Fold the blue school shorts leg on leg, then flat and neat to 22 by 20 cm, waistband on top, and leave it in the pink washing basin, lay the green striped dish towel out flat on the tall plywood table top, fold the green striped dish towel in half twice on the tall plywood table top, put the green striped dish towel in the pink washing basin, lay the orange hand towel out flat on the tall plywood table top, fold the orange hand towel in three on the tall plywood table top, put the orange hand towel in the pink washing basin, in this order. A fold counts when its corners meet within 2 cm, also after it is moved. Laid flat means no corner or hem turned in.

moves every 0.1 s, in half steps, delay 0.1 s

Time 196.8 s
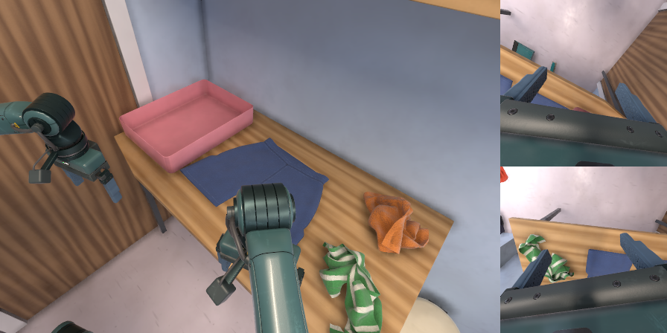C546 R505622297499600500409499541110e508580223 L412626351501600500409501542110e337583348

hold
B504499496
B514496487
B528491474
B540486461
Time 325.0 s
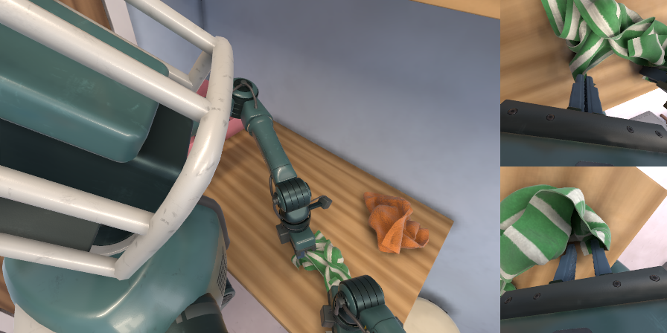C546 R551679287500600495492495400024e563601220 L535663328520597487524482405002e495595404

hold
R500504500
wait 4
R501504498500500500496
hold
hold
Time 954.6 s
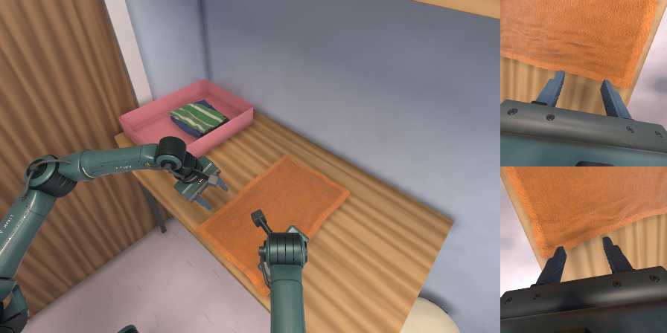C546 R523655325511591541566462565059e507606227 L480653366541591511434538435059e384621357

hold
hold
hold
hold
R500504500 L502504501
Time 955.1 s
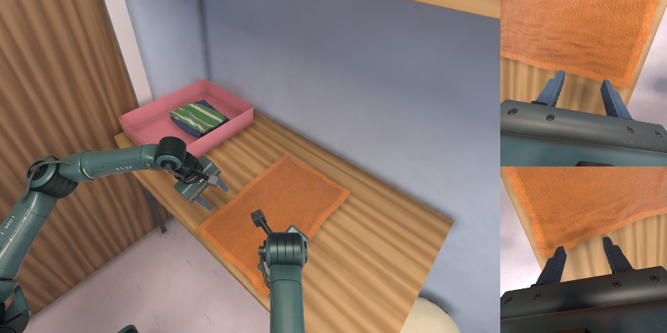C546 R523655325511591541566463566059e507606228 L480653366541591511434538435059e384622357

R499508502497500501500 L503508499499498502500
R499512502 L504512498
R498512503497500501500 L505512496500500504500
R499510502497500501500 L505510496500500504500
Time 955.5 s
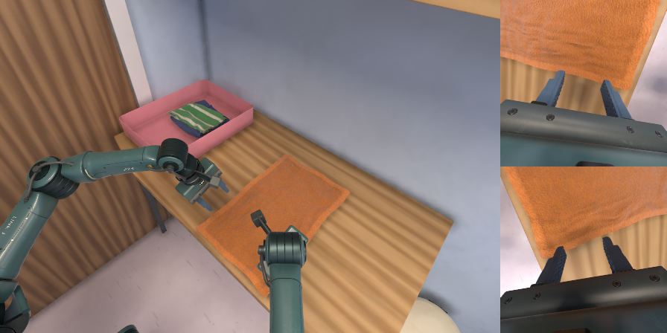C546 R523657325511591539566464566059e507607229 L481655366539591511434536434059e386622357

R501510503497500501500 L505510496
R501512503497500501500 L504512498499498502500
R501512503496500500500 L505512499498498503500
R499512502496502500500 L505512499
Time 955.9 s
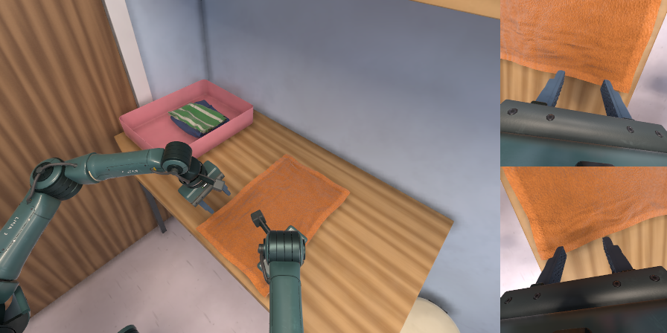C546 R523659325510592537566466567059e507608231 L482657365537592510434534433059e388623356

R498510503497502501500 L504510498500500504500
R498510503496500502500 L504510498
R501510503 L504510498501500503500
R501512503497500501500 L503512499499498502500
